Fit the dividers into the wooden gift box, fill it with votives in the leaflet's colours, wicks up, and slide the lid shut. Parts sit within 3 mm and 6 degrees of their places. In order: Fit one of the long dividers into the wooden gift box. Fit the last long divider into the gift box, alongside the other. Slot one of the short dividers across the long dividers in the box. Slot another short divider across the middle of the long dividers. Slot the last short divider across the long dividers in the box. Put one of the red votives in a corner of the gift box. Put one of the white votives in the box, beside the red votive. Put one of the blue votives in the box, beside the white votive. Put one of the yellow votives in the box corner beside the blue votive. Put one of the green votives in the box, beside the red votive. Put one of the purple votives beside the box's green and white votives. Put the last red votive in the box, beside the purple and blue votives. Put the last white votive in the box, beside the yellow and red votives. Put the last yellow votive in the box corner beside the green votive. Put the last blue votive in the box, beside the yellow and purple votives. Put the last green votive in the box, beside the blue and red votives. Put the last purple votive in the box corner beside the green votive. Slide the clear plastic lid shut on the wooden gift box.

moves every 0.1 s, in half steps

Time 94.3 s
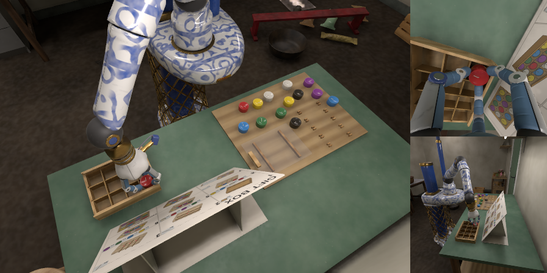C558 R455672315516599494529490405035t500475647i522512647m478513646e477552367

Rt500498500i502501500m498501500
Rt500498500i502501500
Rt500497500i503502500m498502500
Ri504502500m498502500
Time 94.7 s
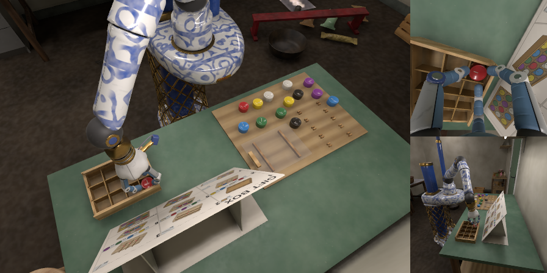C558 R455672315516599494529490405039t500472647i523513646m476514647e477552367

Ri504502500
Ri505502501m499500500
Ri505502501
R500494500
R500482500i504502501
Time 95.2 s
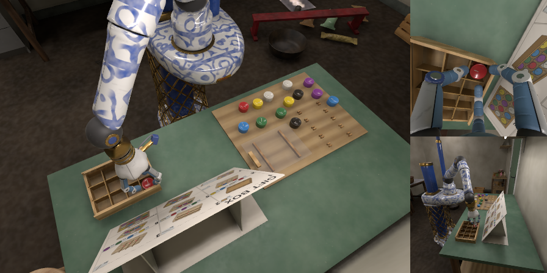C558 R455671315516599494529490405044t500471647i528515647m474515647e477552367

R510470508500498500500
R529466521501498502500t500499500i499500500e530466519
R551470536501496502500i498499500m500501500e542456526
R574478548501494502500
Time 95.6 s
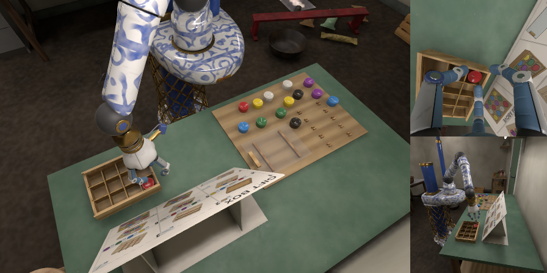C558 R463665320515599494531490406045t500470647i528515647m474515647e482545371

R584484558501492504500m499501500
R589488560503492503500i499500500m499500500
R590492562503494503500
R590494564502494501500
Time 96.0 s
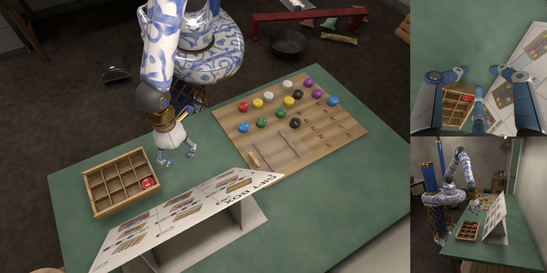C558 R481662334512599495536491407045t500470647i527515647m474515647e492535380

R590494564502492501500
R590496564503492503500
R590498564501492504500
R588498565501492502500
